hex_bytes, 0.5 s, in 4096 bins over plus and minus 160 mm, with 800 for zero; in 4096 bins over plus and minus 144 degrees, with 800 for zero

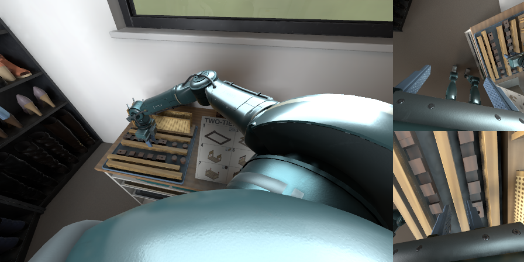R -235 541 427, 0 100 0, 19 0 98, 30. L -458 176 177, 0 100 0, 74 0 67, 110. Base. Head -42 47. Camera 612, 0 73 68, 100 0 0

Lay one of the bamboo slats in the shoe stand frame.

7F07F197E800800800B94800800800800800800000800800800800800
